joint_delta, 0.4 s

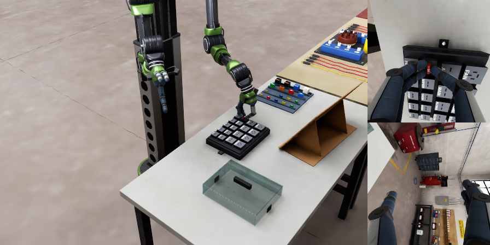R joints 31 -1 141 0 -100 -1, 504 -469 1259, 85 -49 -17, 15 -8 99, 126, tips 0 -75 146, 12 74 147, -12 74 147. L joints -26 2 93 -18 -66 -147, 486 49 894, -10 -1 -99, 99 6 -10, 7, tips 0 12 144, 12 -12 147, -12 -12 147. Torso joints 763. Base. Camera 1425 -1189 1966, -61 54 -58, 68 73 -4

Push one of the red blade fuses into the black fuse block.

Rt500500500i500500500m500500500 L501501502501497498504t500502501i500498500m500498500 B500500500
